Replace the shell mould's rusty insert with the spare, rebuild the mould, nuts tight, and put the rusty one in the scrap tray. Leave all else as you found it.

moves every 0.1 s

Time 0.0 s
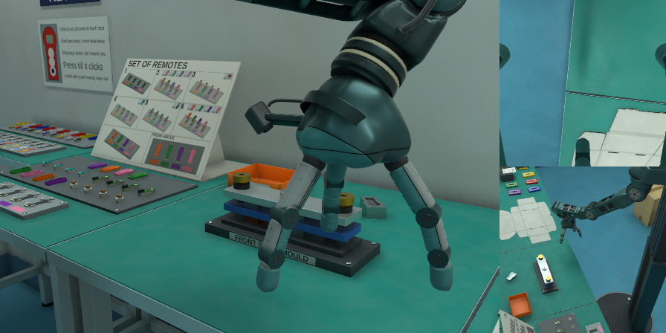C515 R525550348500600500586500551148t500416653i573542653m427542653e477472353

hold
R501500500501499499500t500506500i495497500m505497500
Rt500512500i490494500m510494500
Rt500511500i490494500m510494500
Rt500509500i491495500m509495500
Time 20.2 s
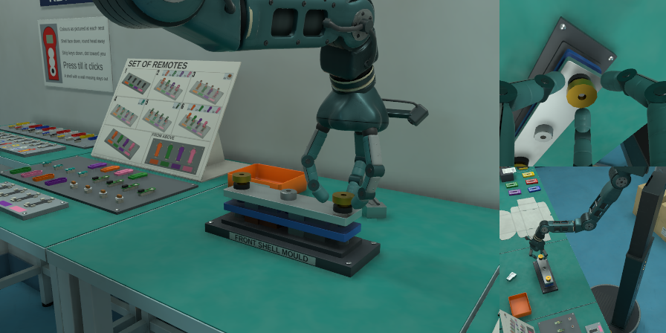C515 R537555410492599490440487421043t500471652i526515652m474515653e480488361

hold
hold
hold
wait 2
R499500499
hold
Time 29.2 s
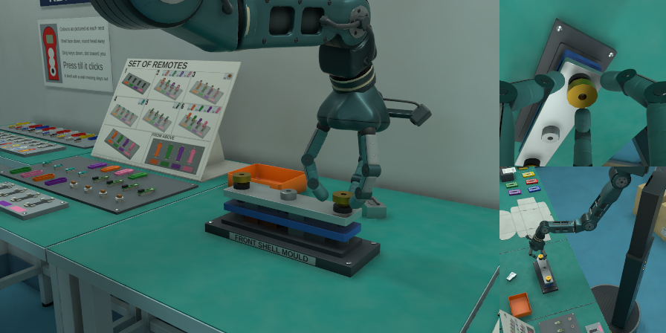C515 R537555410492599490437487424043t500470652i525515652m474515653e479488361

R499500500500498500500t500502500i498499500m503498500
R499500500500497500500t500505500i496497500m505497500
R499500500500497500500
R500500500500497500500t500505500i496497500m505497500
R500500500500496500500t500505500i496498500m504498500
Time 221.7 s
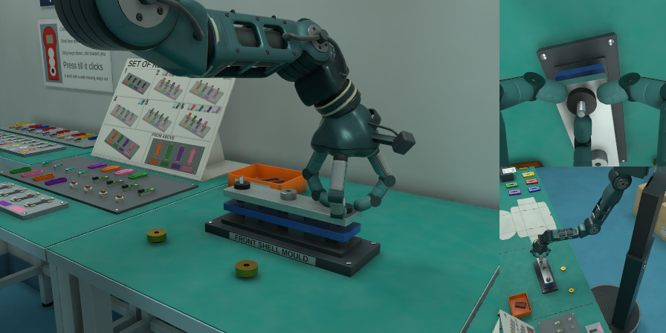C515 R537563410500600500402500483035t500473635i522513635m478513635e473493361

Rt500491502i509505502m491505502
Ri507504502m493504502
Rt500501501i497498499m504498499
R500500500t500510498i487492494m514492494
R500490500t500516495i480488489m521488489
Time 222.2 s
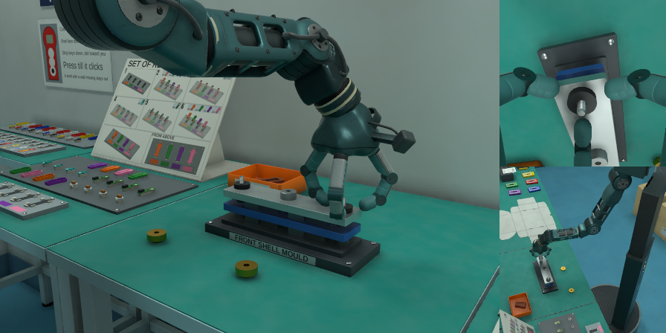C515 R537563410501600501402501483047t500467636i527516635m473516635e473493361

R500479500t500514494i483490490
R500473500t500494503i509505506m490506506
R499475500
R500485500t500489504
Rt500496501
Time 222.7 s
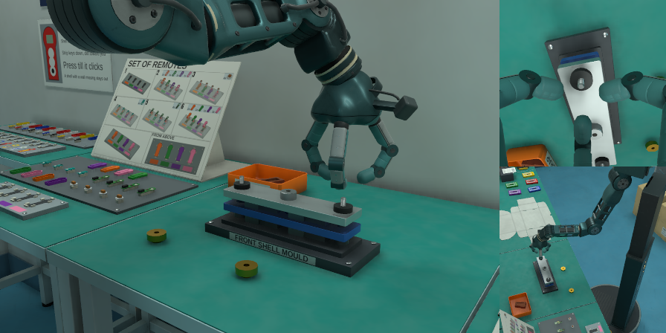C515 R536552410501600501402501482041t500470637i524514636m475514636e472493360

R501500501
hold
hold
hold
Rt500498502i502501502m498501502
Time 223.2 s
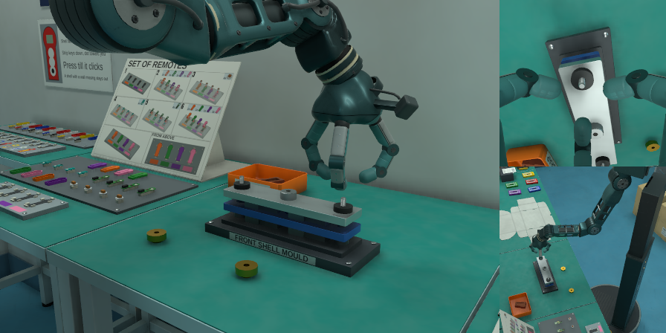C515 R536552410500600500402500483045t500469637i526515637m473516637e472493360

Rt500487510i512507510m489506510
Rt500471516i529517516m472516516
Rt500460514i538522514m463522514
Rt500463506i534520506m466519506
Rt500475500i521512500m479512500
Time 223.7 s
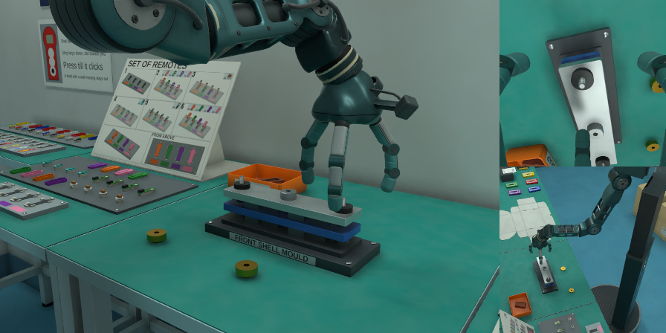C515 R536552410500600500402500483130t500428654i564537654m436537654e472493360

Rm491505498
hold
Rt500498499
R493498497500500501500t500510500i495497500m504498500
R480494492499500502500t500513500i490494500m509495500
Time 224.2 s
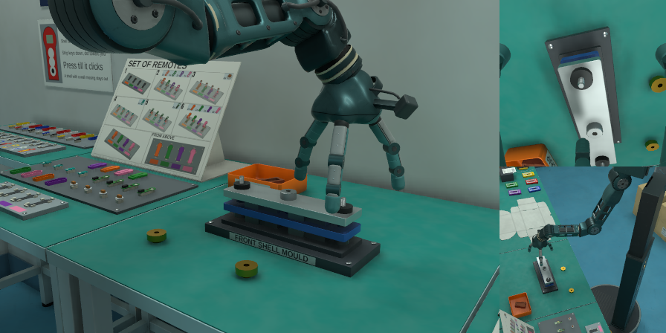C515 R536551410500600500402500483148t500418653i572541653m428541653e471494360

R467493487499501504500m510494500
R456493483499501505500t500507499i491495499m509495499
R452498481499502505500t500504499i491495499m509495499
R453507481499502506500t500504500i491495500m510494500
R460521484499501506500t500505500i490494500m511494500
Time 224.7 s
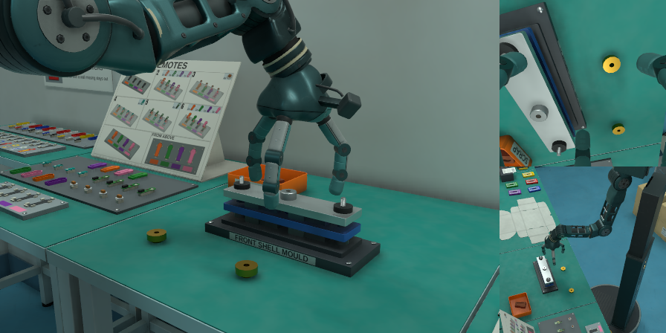C515 R513550401492600499401492485115t500432652i556532652m444532652e458498349

R470536488499501504500t500507500i489494500m511494500
R480541492499501503500t500508500i490494500m511494500
R488537495t500508500i490494500m511494500
R494525498t500508500i490494500m511494500
R498511499t500508500i490494500m510494500
